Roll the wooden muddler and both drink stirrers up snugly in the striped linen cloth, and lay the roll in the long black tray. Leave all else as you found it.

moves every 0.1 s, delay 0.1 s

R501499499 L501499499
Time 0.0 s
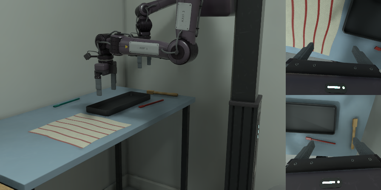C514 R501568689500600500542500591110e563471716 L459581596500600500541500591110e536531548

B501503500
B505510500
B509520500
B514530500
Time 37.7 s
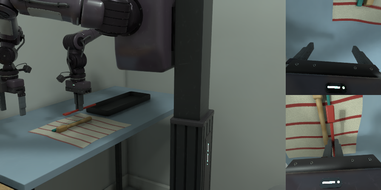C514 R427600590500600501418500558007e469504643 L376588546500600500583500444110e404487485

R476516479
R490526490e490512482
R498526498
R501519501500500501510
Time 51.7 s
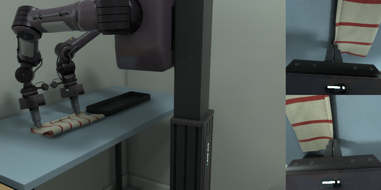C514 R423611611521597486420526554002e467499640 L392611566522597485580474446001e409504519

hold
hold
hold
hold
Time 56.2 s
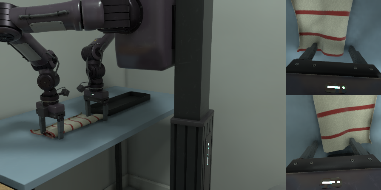C514 R446612601498600502417497556090e479500652 L410612548498600501583502444089e403503485

hold
hold
hold
hold
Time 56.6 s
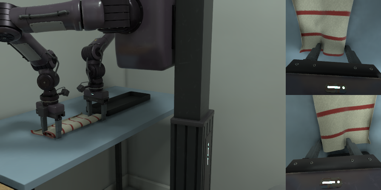C514 R446612601498600502417497555067e479499652 L410612548498600501583502444067e403503485

R501499499500501501478 L501499500500500500477
R500499499 L502499500
R500500498500500500490 L502500501500500501490
R500500498500500500490 L502500502500500501490
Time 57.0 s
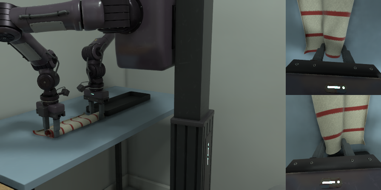C514 R446612601497600502417497556043e479499652 L410612548498600501583502444043e403503485

R499499498500500500490 L503499502500500500490
R499499497500500500490 L503499502500500500490
R499499497500500500490 L503500501500500500490
R500500498500500500490 L502500500500500500490
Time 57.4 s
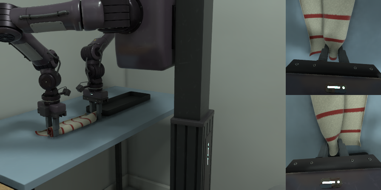C514 R445612600498600502417497556023e478500651 L411612549498600501583503444023e403503486

R501500499500500500490 L501499500500500500490
R501500499500500500492 L501499500500500500493
R501499500500500500493 L500499500500500500493
hold
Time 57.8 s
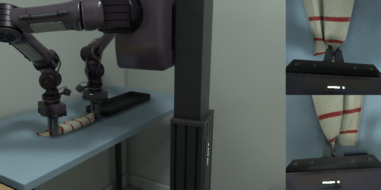C514 R445612600498600502417497556008e478500651 L411612549498600501583503444005e403503487

hold
R501500499 L501500499
hold
hold
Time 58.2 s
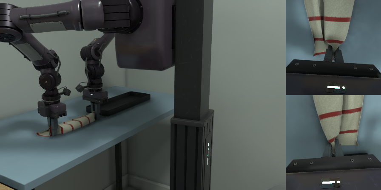C514 R445612600498600502417497556007e478500651 L411612549498600501583503444005e403503487

R500500500 L501500500
hold
hold
hold
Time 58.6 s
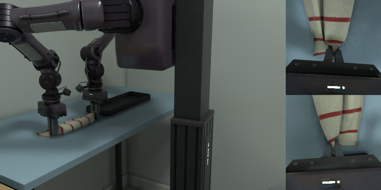C514 R445612600498600502417497556007e478500651 L411612550498600501583503444005e403503487

R500485499 L500485499
R501470500500500499500 L501469499500500499500
R502461500499500499500 L501460501
R504459502499499499500e512476507 L504459502499500499500
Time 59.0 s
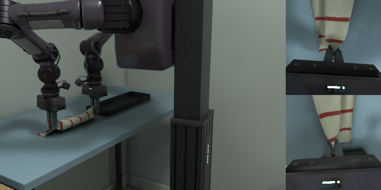C514 R445604600499600501417498556007e479496652 L411604549499600501583502444005e403500485

R511461509e518476509 L511461509500500498500e501480504
R519466518500500499500e529480514 L519467518502500497500e500484508
R528477527 L529478527504500496500e500494516
R535489533 L536488533506499495500e500503520
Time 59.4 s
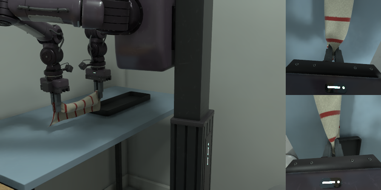C514 R451588606499600501417499556007e489486657 L417588555502600503583500444005e403492485

R538494536 L538493536507499495500e500507522
R538495536 L539495536507500496500e501507526
R538495535 L539495535506500496500
R538495535 L538495534506500495500
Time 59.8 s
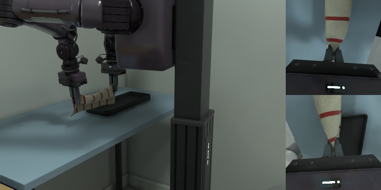C514 R467585622499600500417499556007e514486666 L434585571508599513583500445005e403494495

R538496535 L537496534507500495500
R537498534500499499500 L537498534508500495500
R538500533 L538500534507500495500e507510527
R538502534 L537503534507500496500
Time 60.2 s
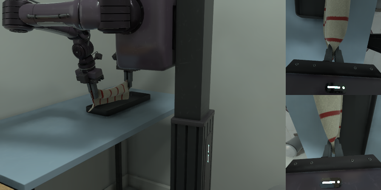C514 R483584638500600499416500555007e546496664 L450584587516596523583500445005e405499507

R538506535e547511475 L538505534507500496500
R538507535e537491477 L537506534507499496500
R538508536e531483479 L536508534507500496500
R535507534e524485482 L535508532507500495500
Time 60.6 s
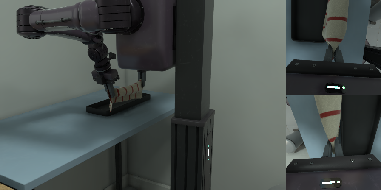C514 R499587654500600499416500555007e568502653 L466587604521592532584500445005e410504520

R529506527e514485486 L529507526506500496500
R521504519e509487492 L521505518504500498500
R511501509 L510502508503500499500
R503500502501500500500
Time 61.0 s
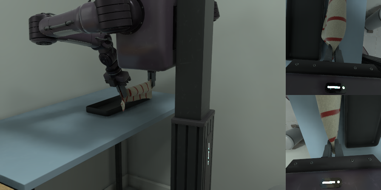C514 R510590665500600500416500555007e576496646 L478590615526589538584500445005e416510530

hold
R500499498
hold
L501499499
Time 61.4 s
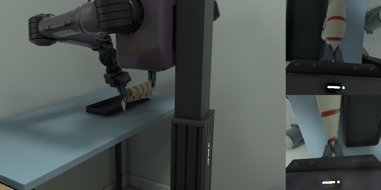C514 R510590666500600500416500555007e577495646 L477590615526588539584500445005e416511529

hold
L500498499
hold
hold
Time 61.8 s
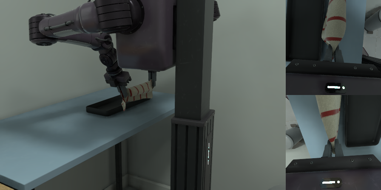C514 R511590666500600500416500555007e577495646 L478590615526588539584500445005e416511530

hold
hold
hold
hold
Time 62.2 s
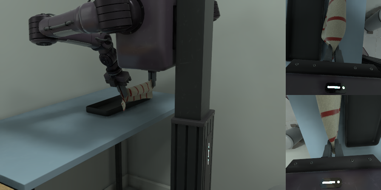C514 R511590666500600500416500555007e577495646 L477590615526588539584500445005e416511530

hold
hold
hold
hold
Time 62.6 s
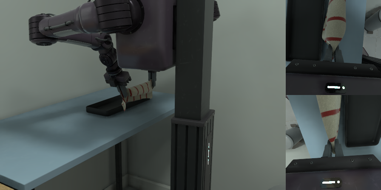C514 R511590666500600500416500555007e577495646 L477590615526588539584500445005e416511530

hold
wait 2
R492509504 L492509504
R484520510 L484518510
R478522514 L478519514
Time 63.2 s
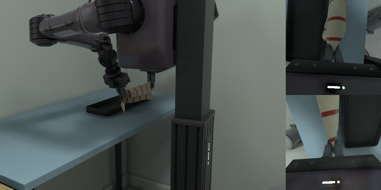C514 R508593667500600500416500555007e575496648 L475593616525588539584500445005e416511530

R475517517501500501500 L475516516501500501500
R474512517502500502500 L474512516501500502500
R475509516502500503500 L474509516502500503500
R475510516505500507500 L475510516505500507500
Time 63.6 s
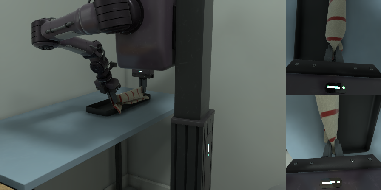C514 R497601675498600501416498555007e563497656 L464600624524589540583502445005e417514531

R475511516508500511500 L475511515508500511500e503499505
R477509515509500513500 L477509515509500513500e503499505
R479507513510500514500 L479507513510499514500e503501504
R485507509510500515500 L485507509510499514500
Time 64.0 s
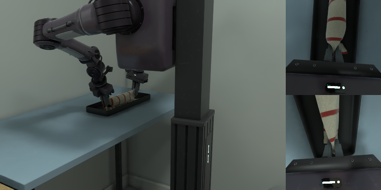C514 R486606682482598512418479553007e560499658 L453605631510586549581522446005e419514533

R493507504509500514500 L492508504510500514500
R501507499509500512500 L501508498508500512500
R506507495508500511500 L506508494507500509500
R506504495 L505505495504500505500
